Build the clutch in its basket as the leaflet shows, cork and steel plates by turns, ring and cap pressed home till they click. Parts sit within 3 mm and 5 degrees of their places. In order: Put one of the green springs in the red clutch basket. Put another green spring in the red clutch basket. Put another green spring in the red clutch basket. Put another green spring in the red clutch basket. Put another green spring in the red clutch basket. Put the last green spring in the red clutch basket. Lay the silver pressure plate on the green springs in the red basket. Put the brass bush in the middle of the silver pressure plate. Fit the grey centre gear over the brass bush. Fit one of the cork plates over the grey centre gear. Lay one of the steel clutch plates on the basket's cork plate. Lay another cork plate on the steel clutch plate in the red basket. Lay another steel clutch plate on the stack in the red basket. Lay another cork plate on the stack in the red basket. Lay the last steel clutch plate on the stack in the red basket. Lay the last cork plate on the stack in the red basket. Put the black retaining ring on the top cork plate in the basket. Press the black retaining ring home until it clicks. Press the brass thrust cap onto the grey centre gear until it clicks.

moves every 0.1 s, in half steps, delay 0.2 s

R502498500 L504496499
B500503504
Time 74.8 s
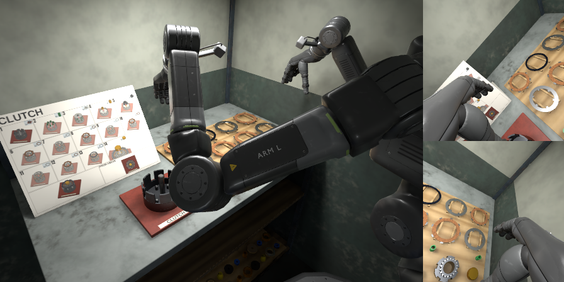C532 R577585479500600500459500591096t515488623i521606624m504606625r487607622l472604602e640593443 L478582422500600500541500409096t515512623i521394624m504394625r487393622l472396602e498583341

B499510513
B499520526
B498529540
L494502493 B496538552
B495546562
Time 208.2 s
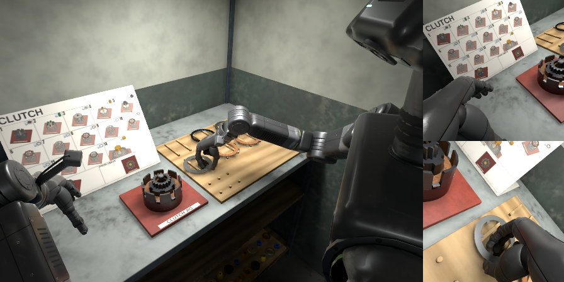C532 R500647441504600498411504545020t515529624i523564625m507564625r490540566l479539560e595621433 L428616356529594517551500414096t515512623i521394624m504394625r487393622l472396602e468614278

Rt500505500i500494500m500494500
Rt500500499i500494500m500500499
Rt500505498i500497499m500498498
Rt501512496i499496497m499496497r500500498l500500498
Rt502518495i498494497m499492497r500500497l501500497
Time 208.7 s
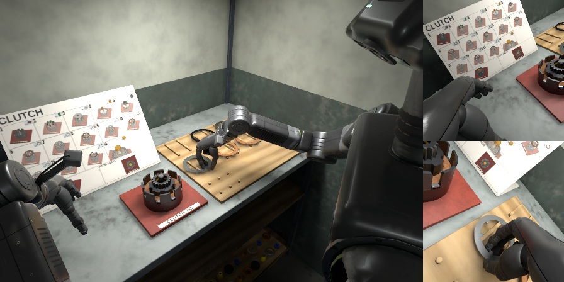C532 R500647441504600499411504545013t515531625i524560626m507560626r490540566l479539560e595621433 L428616356529594517551500414096t515512623i521394624m504394625r487393622l472396602e468614278

Ri498493497
R501496498t501514495r500500497l501501497
R501490498i499492497m500493497r500500497
R501482498l500500498
R502476500r500500497l500500498
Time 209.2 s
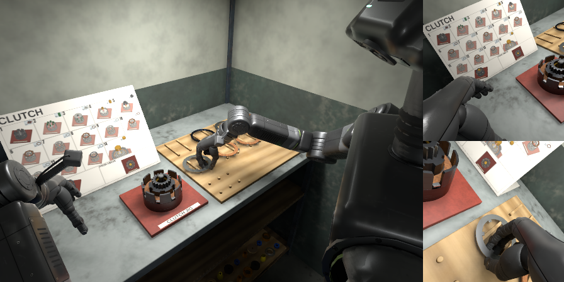C532 R500647441504600498411505545009t515536624i524560625m506559625r490540562l479539556e595621433 L428616356529594517551500414096t515512623i521394624m504394625r487393622l472396602e468614278

R502472500
R502474500i498492498r500501497l500501498
R501482498
hold
Rr500501498l500501498
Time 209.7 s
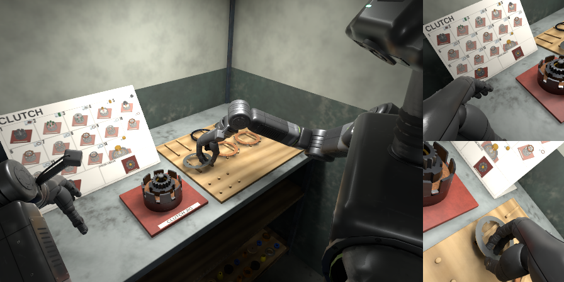C532 R500642441504600498411505545009t515536624i524560625m506559625r490541558l479540553e594620434 L428616356529594517551500414096t515512623i521394624m504394625r487393622l472396602e468614278

hold
hold
Rt500513496r499501499
hold
R500496498
hold
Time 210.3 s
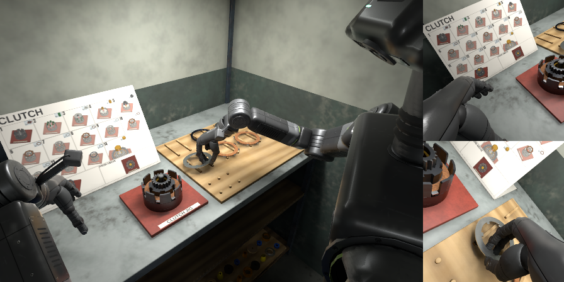C532 R500642441504600498411505545009t515536624i524560626m506559625r490542556l478541551e594620434 L428616356529594517551500414096t515512623i521394624m504394625r487393622l472396602e468614278

hold
hold
R500480498500498500500
R499462494500496500500
R490446486500486500500
R482440477500476498500
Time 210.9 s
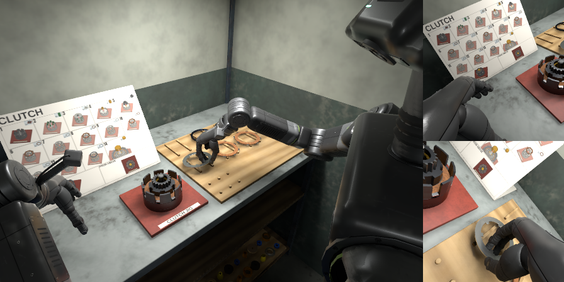C532 R500640441505600498411505545009t515536624i524560626m506559625r490542556l478541551e593619434 L428616356529594517551500414096t515512623i521394624m504394625r487393622l472396602e468614278

R474438469500466498500
R471442464501462496500
R470448460501458496500
R468454462499458496500
R470460462499458496500
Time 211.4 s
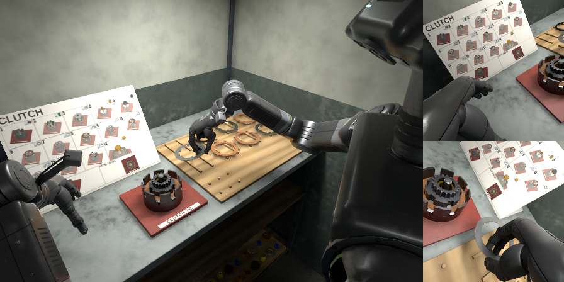C532 R494626434507600500403507521009t515536624i524560626m506559625r490542556l478541551e584614437 L428616356529594517551500414096t515512623i521394624m504394625r487393622l472396602e468614278

R470470462499460496500
R470478460500458498500
R470486462500458498500
R470492462499458496500
R470496462499460496500
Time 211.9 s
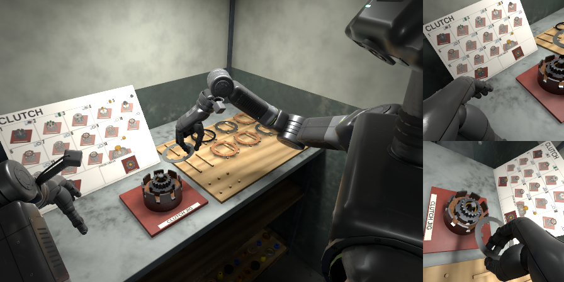C532 R487619426510599502401510488009t515536624i524560626m506559625r490542556l478541551e571609437 L428616356529594517551500414096t515512623i521394624m504394625r487393622l472396602e468614278

R470498460500460498500
R470498462500460498500
R471498464499460496500
R473496463499460496500
R478498468500468498500
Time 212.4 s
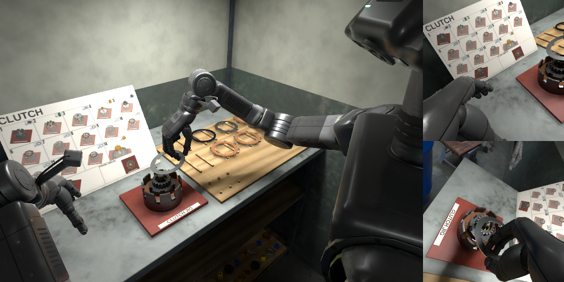C532 R479618416512599506414514451009t515536624i524560626m506559625r490542556l478541551e559607434 L428616356529594517551500414096t515512623i521394624m504394625r487393622l472396602e468614278

R484504477500476500500
R491518488500486500500
R496528493500492500500
R499522496
hold
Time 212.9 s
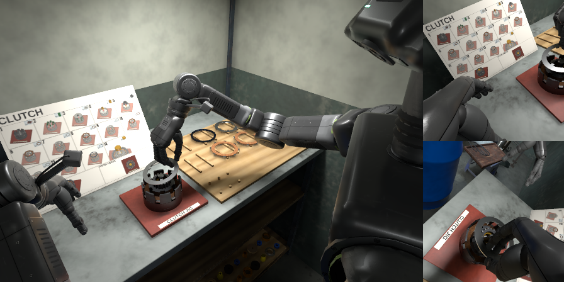C532 R474621410512599509427515433009t515536624i524560626m506559625r490542556l478541551e551605430 L428616356529594517551500414096t515512623i521394624m504394625r487393622l472396602e468614278

R502498500500500500500
hold
hold
hold
hold
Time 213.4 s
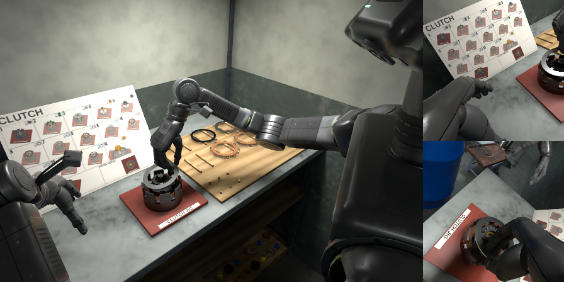C532 R474623410513599509428515432009t515536624i524560626m506559625r490542556l478541551e551606430 L428616356529594517551500414096t515512623i521394624m504394625r487393622l472396602e468614278

hold
R502496501
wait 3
R504504499
R504510501500500502500
R504514501
R504514499t501509497i499493497m500494497r500501500
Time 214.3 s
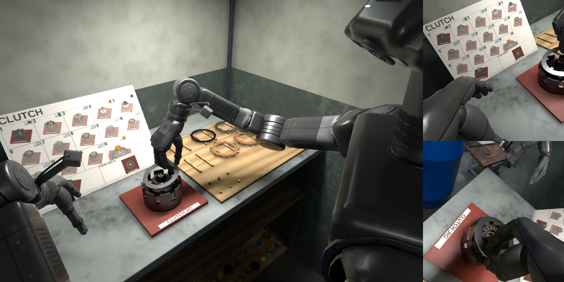C532 R474623410513599509428515433009t515536624i524560626m506559625r490542556l478541551e552606430 L428616356530594517551500414096t515512623i521394624m504394625r487393622l472396602e468614278

Rt500503499i500498499m500498499r500501500
R502502500t500499500i500501500m500501500r500499500
Rt500499500i500502500m500502500r500499500
Rt500498500i499502500m500502500
Rt500498500i499502500m500502500
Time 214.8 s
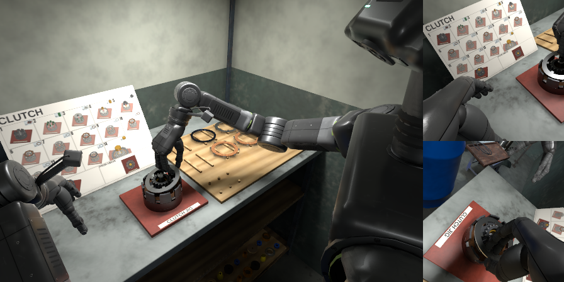C532 R474626410512599509428515432011t515534624i524561626m506560625r490542556l478541551e553608430 L428616356530594517551500414096t515512623i521394624m504394625r487393622l472396602e468614278

Rt500494500i499505500m500506500r500500501l500499501
Ri500505500m500506500r500498503l501498503
Rt500495500r500499506l501498505
hold
Rr500500503
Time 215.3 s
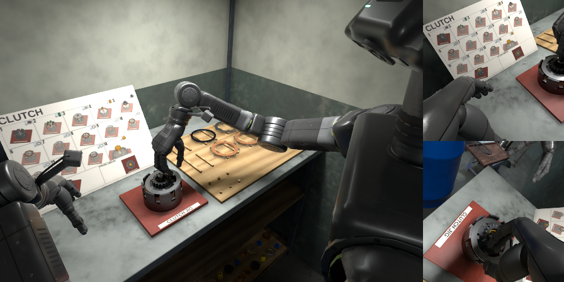C532 R474626410512599509428515433023t515528624i523567625m506566625r490541558l478540553e553608430 L428616356529594517551500414096t515512623i521394624m504394625r487393622l472396602e468614278

Rr500500502l500501503
Rr500500502
Rr500500502l500500503
Rr500500502
Rr500500502
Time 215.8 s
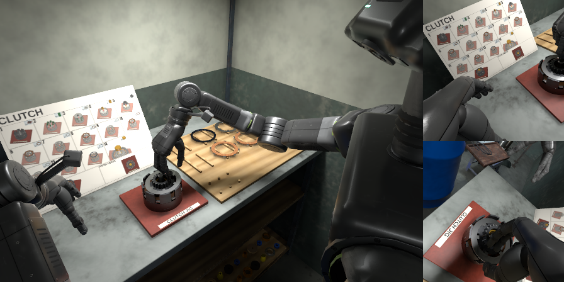C532 R474626410512599509428515433026t515527624i524568626m506567625r490541564l478540558e553608430 L428616356530594517551500414096t515512623i521394624m504394625r487393622l472396602e468614278

R502498500499500502500r500500502
R504498499496502507500
R504500501489502513500
R507502503482502521500
R509502504479502525500
R510502506476502528500
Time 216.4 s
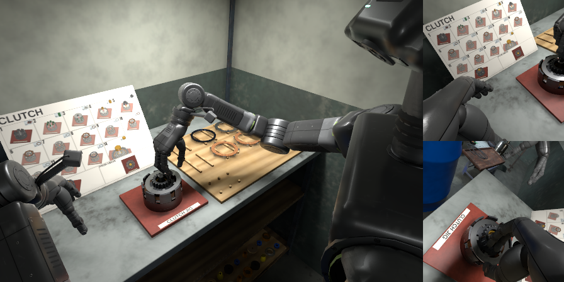C532 R474626410506600504426507433026t515527624i524568626m506567625r490540566l478539559e555609430 L428616356530594517551500414096t515512623i521394624m504394625r487393622l472396602e468614278

R509504504474502529500
R509506504474504531500
R509508502476502528500
R507508503476500528500
R507508503479500523500
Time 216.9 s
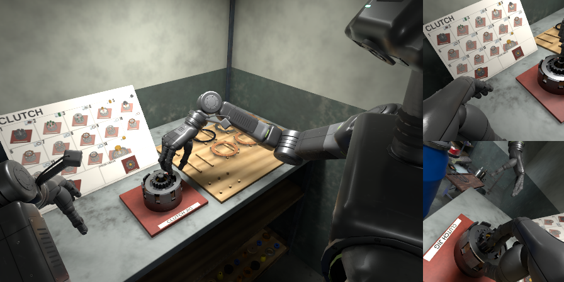C532 R475627411481597483427474436026t515527624i524568626m506567625r490540566l478539559e568619429 L428616356530594517551500414096t515512623i521394624m504394625r487393622l472396602e468614278

R505506503484502518500
R502502500490500511500
R497500495
R491498490
R491498488
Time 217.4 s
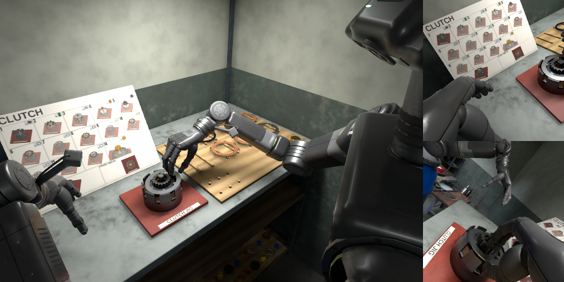C532 R476629411466589471433455442026t515527624i524568626m506567625r490540566l478539559e575627425 L428616356529594517551500414096t515512623i521394624m504394625r487393622l472396602e468614278

R494498491
hold
hold
hold
R502482500501502498500
R501468498503502495500
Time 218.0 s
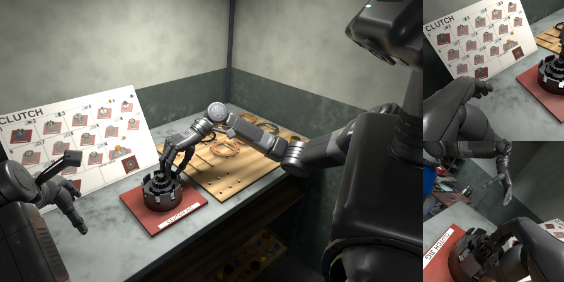C532 R474629409466589470433455441026t514527624i524568626m506567625r490540566l478539559e573627425 L428616356529594517551500414096t515512623i521394624m504394625r487393622l472396602e468614278

R499464496510504489500
R499472494516508480500
R497478497519510477500
R500482498518512479500
R510488508511514485500
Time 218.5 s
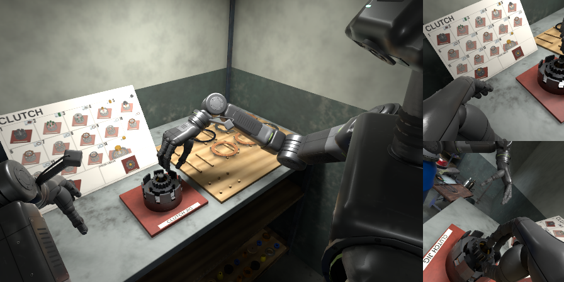C532 R474623409474594478426466441026t514527624i524568626m506567625r490540566l478539559e571623428 L428616356529594517551500414096t515512623i521394624m504394625r487393622l472396602e468614278

R521490518505520488500
R537494534499528494500
R547496544496536499500
R554498553494540501500
R553498551492540500500
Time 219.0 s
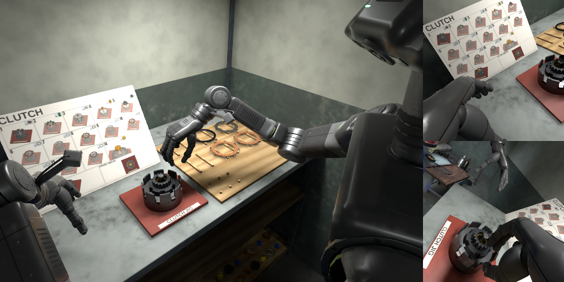C532 R478621414481597488414478454026t514527624i524568626m506567625r490540566l478539559e572618432 L428616356530594517551500414096t515512623i521394624m504394625r487393622l472396602e468614278

R553500551492540500500
R551502552494540499500
R549504550495538497500
R551506550495538495500
R548510548496540493500
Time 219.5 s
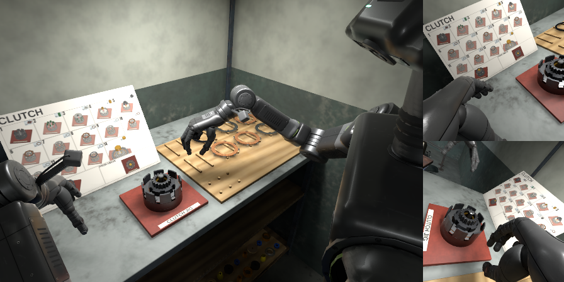C532 R491622428477597489404476488026t514527624i524568626m506567625r490540566l478539559e591620434 L428616356530594517551500414096t515512623i521394624m504394625r487393622l472396602e468614278

R546514547498540490500
R544518545499538486500
R543522543499538486500
R543522541501538485500
R543522541501538485500
